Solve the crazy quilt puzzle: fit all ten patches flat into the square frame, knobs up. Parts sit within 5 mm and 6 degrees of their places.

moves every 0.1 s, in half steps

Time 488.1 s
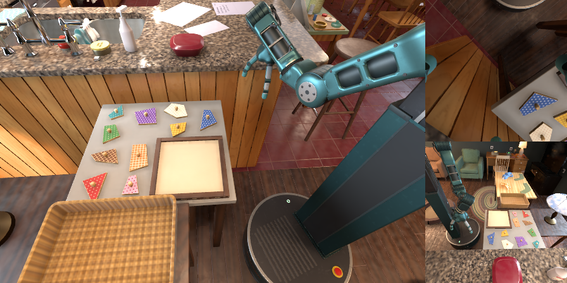C550 R549616424500600500408500460148t500416653i573542653m427542653e567578365

hold
R488504497504504505500t500506500i495497500m505497500
R471512491507508512500t500512500i490494500m510494500
R454520484511512519500t500511500i490494500m510494500
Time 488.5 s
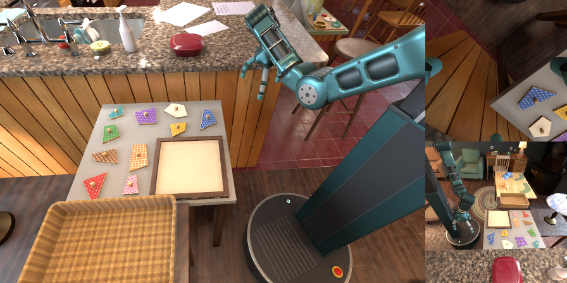C550 R546617423495600502407497463139t500422653i567539653m433539653e567579363

R437524479515518527500t500509500i491495500m509495500
R426524470515524534500t500506500i491495500m509495500
R420524462513528538500t500505500i491495500m509495500
R422522455511532539500t500505500i491495500m509495500
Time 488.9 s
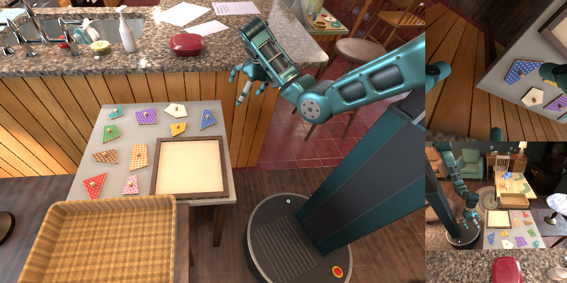C550 R530622417474595516405478478114t500432653i556532653m444532653e568583356

R426518450507536540500t500507500i491495500m509495500
R434514447502538540500t500508500i491495500m509495500
R443512443498538538500t500508500i490494500m510494500
R451512437496540535500t500508500i490494500m510494500
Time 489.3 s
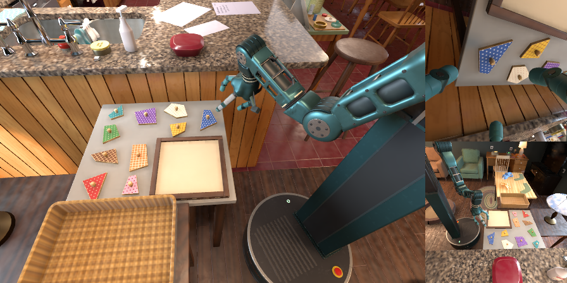C550 R513626404452582531415448507089t500442653i544525653m456525653e570588346

R460510435492542533500t500508500i490494500m510494500
R469510431485542531500t500508500i490494500m510494500
R478510429481542529500t500509500i489494500m511494500
R487512425479544525500t500512500i489494500m511494500
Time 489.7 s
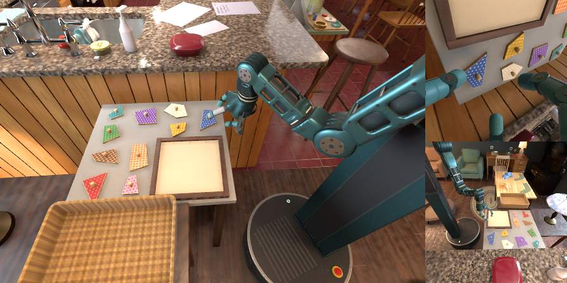C550 R506628389447575539435434538063t500453653i531518653m469518653e575592336

R496512421477544519500t500512500i489493500m511493500
R507514418473542515500t500513500i493496500m507496500
R513516416469542512500t500513499i494497499m506497499
R521516413469542508500t500513499i496498499m504498499
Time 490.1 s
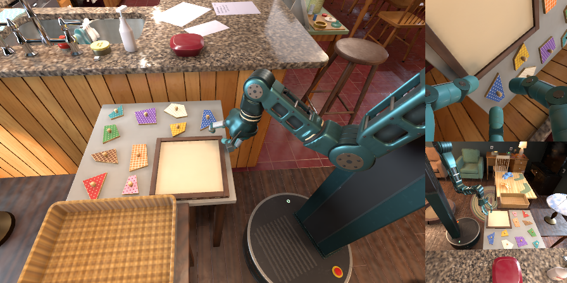C550 R508631370452578541460440569038t500470653i522513653m478513653e582595328

R528516410467542502500t500504498i492495497m508495497
R537516408464540499500t500513494i480488490m520488490
R541514408464538494500t500503501i500500501m500500501
R547510408466536490500t500508498i494496497m506496497
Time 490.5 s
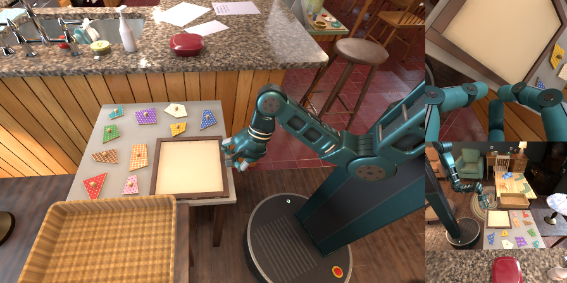C550 R517634349466588532484461591016t500479650i512507649m488507649e591596323

R549508412466534488500t500495503i511506505m489506505
R553506414467530485500t500497502
R557502416467528482500
R555500423471526481500
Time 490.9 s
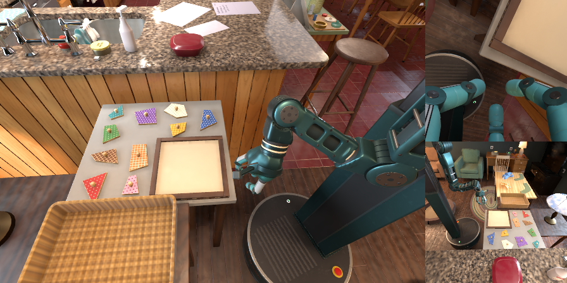C550 R530635330483597515503485599029t500476653i520511652m480511652e599597319

R551496431476522481500
R545494442477516482500
R538494454481512484500
R526496471489508488500
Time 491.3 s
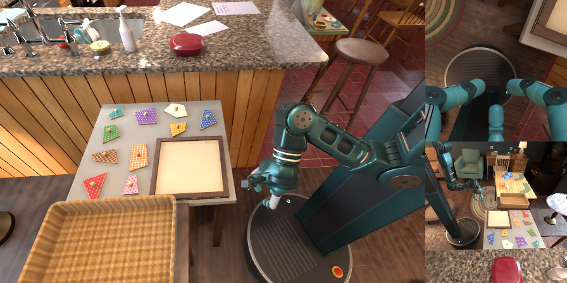C550 R540634317496600502514499599030t500476653i520512652m480512652e605596318

hold
hold
hold
hold
hold
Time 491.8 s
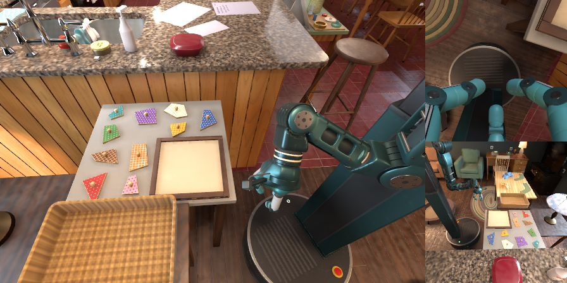C550 R540634317497600501514499599030t500476653i520512652m480512652e605596318

R500500500 B498500495
B496500487
B493500478
B490500470
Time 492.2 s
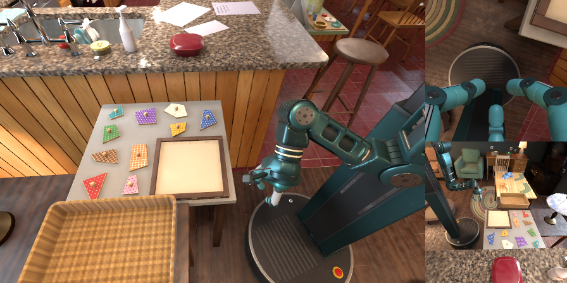C550 R542634321497600501519499598030t500476653i520512652m480512652e606596319

B487500462
R501500502 B484501454
B482501448
B480501442
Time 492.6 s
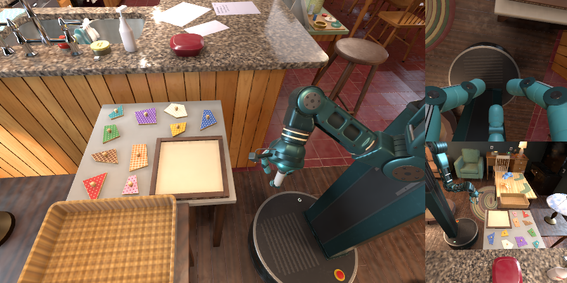C550 R548634335498600502533499594030t500476653i520512652m480512652e611596322

B478501437
R501500502500502500500 B476501431
B474502427
B473502423
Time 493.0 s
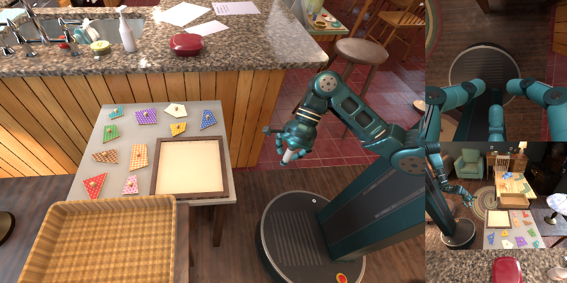C550 R562635352498600502553499585030t500476653i520512652m480512652e620596326

B473502422
B472502420
B472502419
B472502419
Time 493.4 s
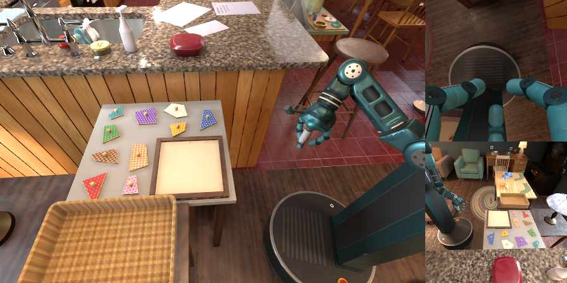C550 R579634367499600502570499571030t500476653i520512652m480512652e631596329

B472502420
B473502422
B474502425
B475502429
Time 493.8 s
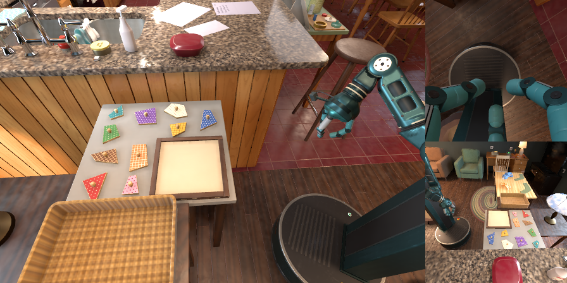C550 R601634378499600503585499552030t500476653i520512652m480512652e643596328

B477502434
B479502439
B481502445
R497500500 B483501452
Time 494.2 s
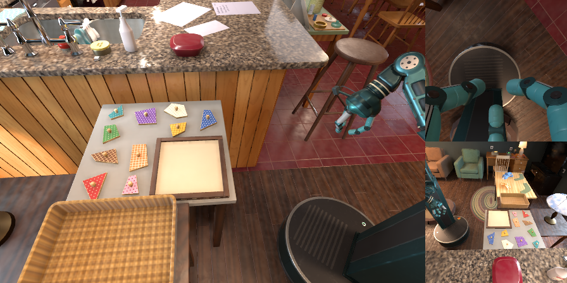C550 R622634383500600503594499533030t500476653i520512652m480512652e651596326

B485501459
B488501466
B491501473
B493501481
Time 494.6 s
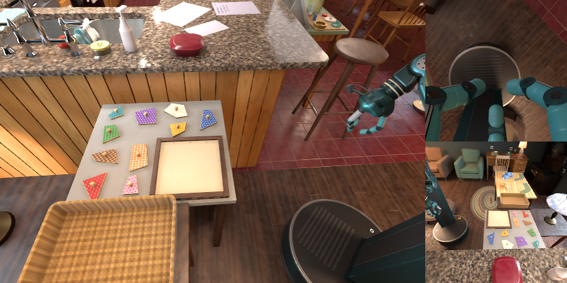C550 R631634383500600503597499524030t500476653i520512652m480512652e656596324

B496501490
R497500500500498500500 B501501497
B510501500
R498500501500500500500 B520501499
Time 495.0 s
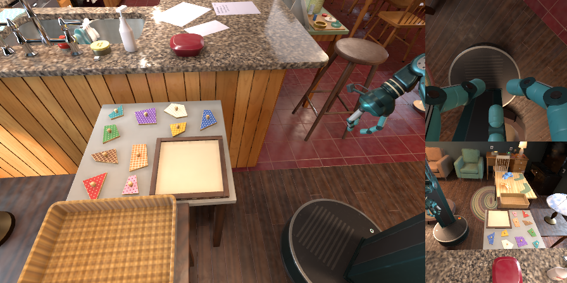C550 R630634384500600503597500524030t500476653i520512652m480512652e656596324

B530500497
B540500495
B549500496
B556500497
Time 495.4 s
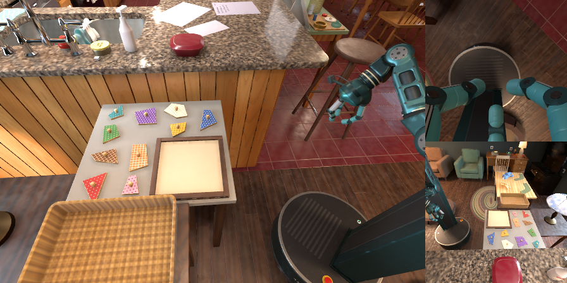C550 R617634398500600503597500524030t500476653i520512652m480512652e644596336

B560500497
B564500498
B566500498
B565500498
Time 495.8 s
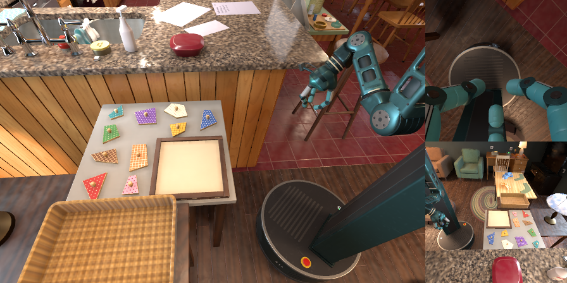C550 R596634418500600503597500524030t500476653i520512652m480512652e624596355

B563499498
B559499498
B553499500
B545500501
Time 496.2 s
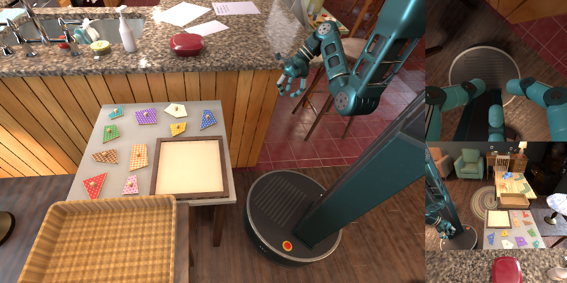C550 R580634434500600503597499523030t500476653i520512652m480512652e605596374

B537500501
B527499500
B517499499
B507499502
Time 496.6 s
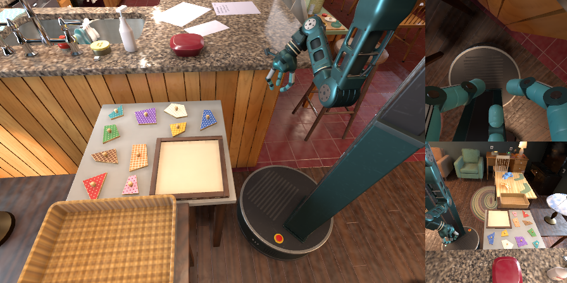C550 R571635444500600503597499523030t500476653i520512652m480512652e596596383

B503500508
B505500518
B510500529
B515500539
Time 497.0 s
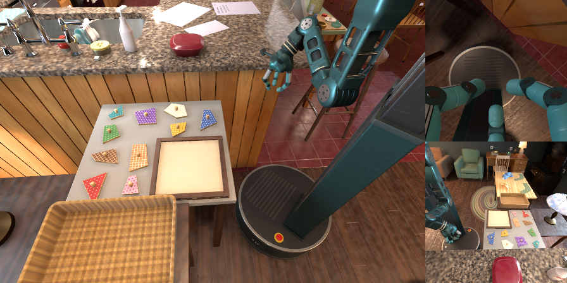C550 R565634442499600503596500529030t500476653i520512652m480512652e594596384

B519500547
R496502501 B522501555
B524501563
B527501568
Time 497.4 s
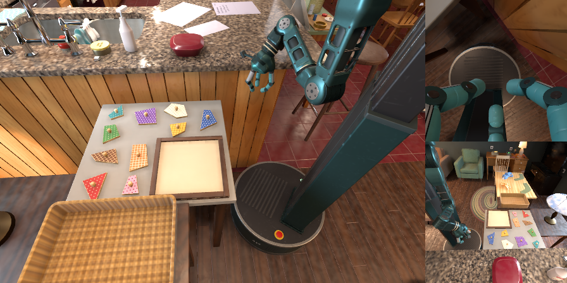C550 R549634441499600503590500543030t500476653i520512652m480512652e586596387

B529502572
B531502577
B531502578
B531502578
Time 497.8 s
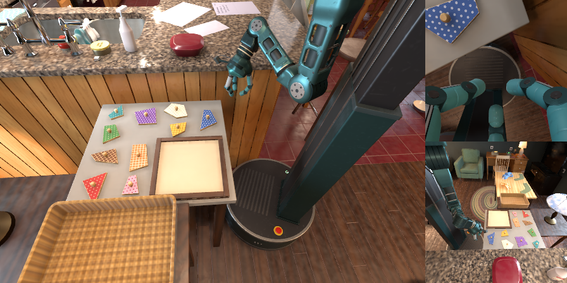C550 R522635432499600502576499565030t500476653i520512652m480512652e574596390

B531502577
B530502575
B528502571
B526502565
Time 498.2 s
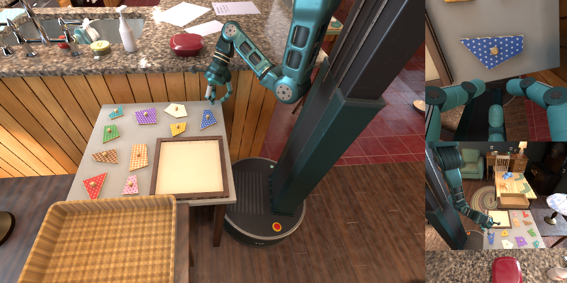C550 R504634421498600502562499579030t500476653i520512652m480512652e561596390

B523501557
B520501549
B517501542
B513501532
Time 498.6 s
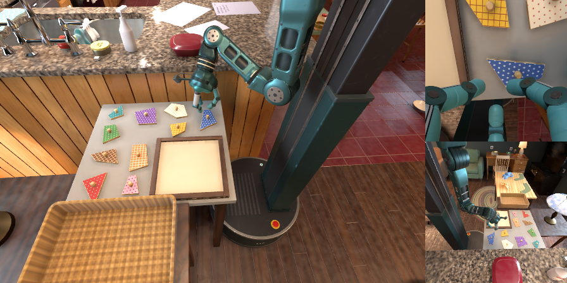C550 R491634409498600502547499588030t500476653i520512652m480512652e553596388

B508501520
R501498502 B504500510
hold
hold
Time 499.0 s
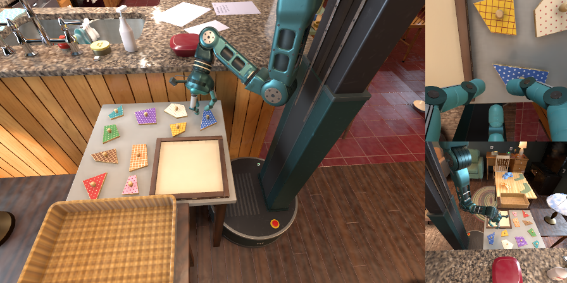C550 R489634407498600502545499589030t500476653i520512652m480512652e551596387

hold
hold
R500502500
R503508508501506502500
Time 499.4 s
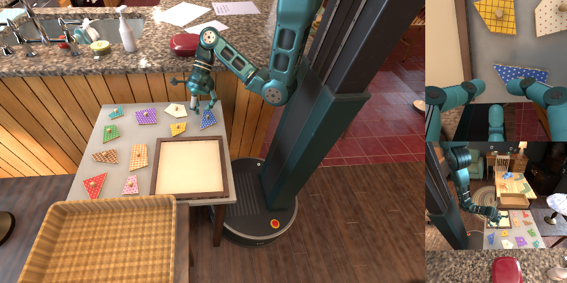C550 R489634407498600502545500589030t500476653i520512652m480512652e551596387

R510514517501512504500
R513522525500516507500
R515528531502520509500
R518532534504522509500
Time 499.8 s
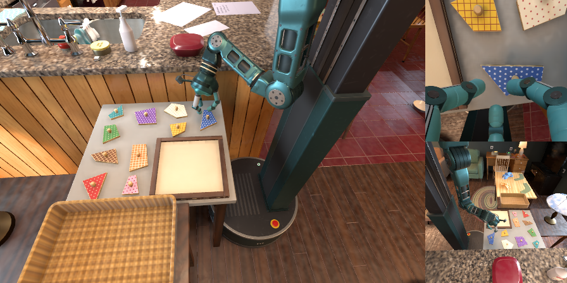C550 R492640413492600503557502582030t500476653i520512652m480512652e554596383

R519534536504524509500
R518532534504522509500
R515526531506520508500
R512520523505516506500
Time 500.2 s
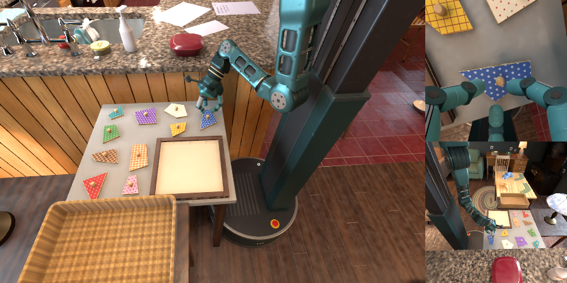C550 R495646420487599507568504573030t500476653i520512652m480512652e556594377

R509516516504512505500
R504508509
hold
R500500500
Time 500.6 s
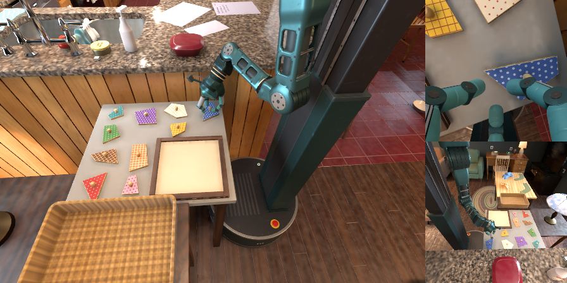C550 R496648422485598509572504569030t500476653i520512652m480512652e555594375

hold
R501500502
R503496515
R504492529502500499500
R506494545503500498500
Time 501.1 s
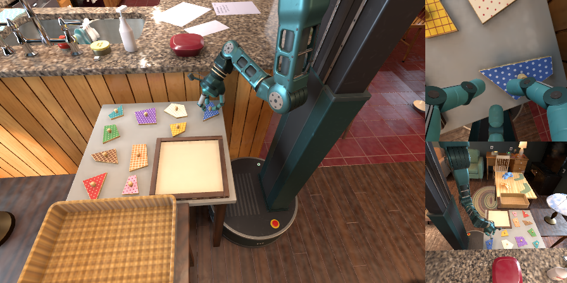C550 R497647425485598510572504569030t500476653i520512652m480512652e554595377

R509500553502500496500
R507504547502502496500
R506506535
R505504516502500499500
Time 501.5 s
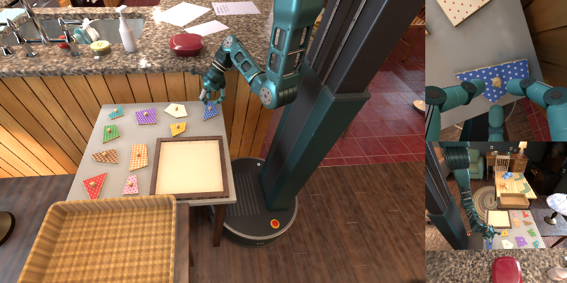C550 R498648435487599511572501569030t500476653i520512652m480512652e549596382

R501500504
hold
hold
R500514500
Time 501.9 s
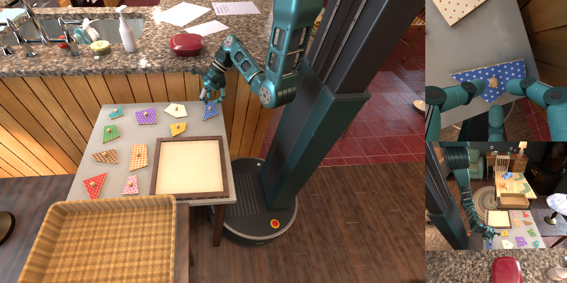C550 R498648436488599512572501569030t500476653i520512652m480512652e548596383

R500528500
R502536499
R502538499t500504500i498499500m502499500
R500534500t500506500i496498500m504498500
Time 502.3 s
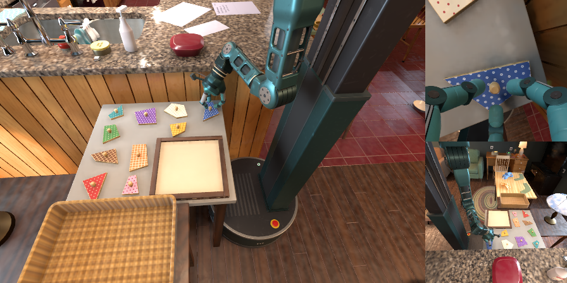C550 R499655436488599512572501569030t500477653i520512652m480512652e548596382

R500528500t500506500
R500520500t500506500i496498500m504498500
R500512500t500506500i496498500m504498500
Rt500506500i496498500m504498500
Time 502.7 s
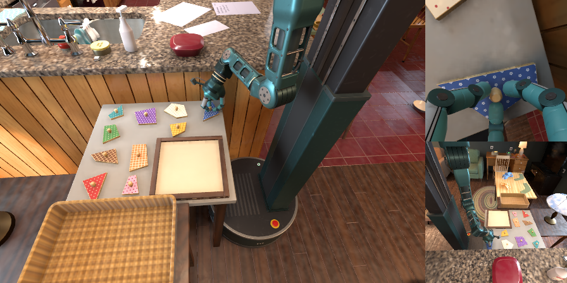C550 R499660436488599512572501569017t500485653i516509653m484509652e548596383

R500502500t500506500i496497500m504498500
Rt500500499i495497500m504498500
Rt500502499i498499499m501499500
Rt500508495i491495494m508495495
Rt500515492i484491489m515491490
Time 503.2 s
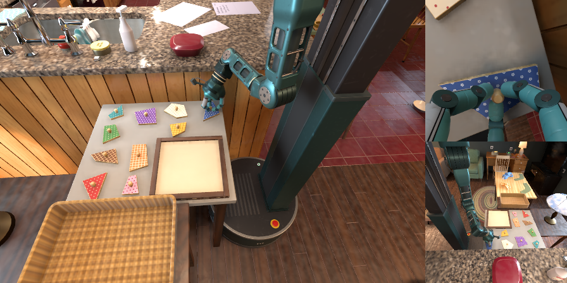C550 R499660436488599512572501569011t500488653i513508653m487507652e548596383

Rt500518491i479488486m519489487
Rt500516492i480488487
R500488500
R499470498
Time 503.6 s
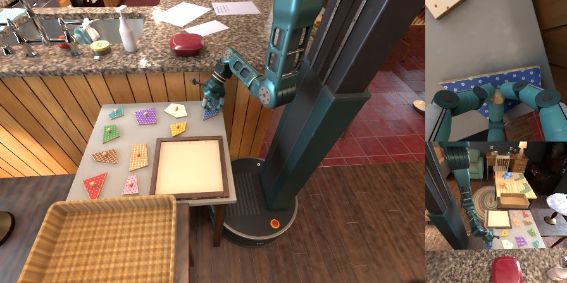C550 R499659436488599512572501569009t500490652i512507652m488507651e548596383

R497454490500494500500
R491444474500486500500
R483452450500476500500
R477472425499462498500
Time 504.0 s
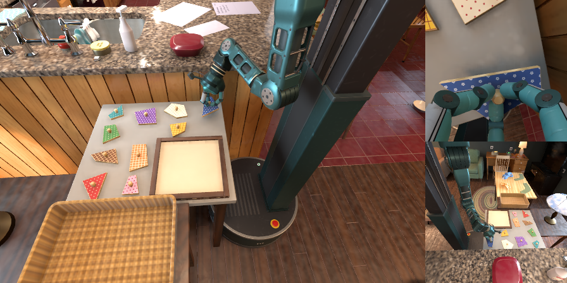C550 R496649430486598511565501576009t500490652i512507652m488507651e550596381

R473488409499452498500
R470496405499450498500
R469500404499450498500
R468500402497450500500
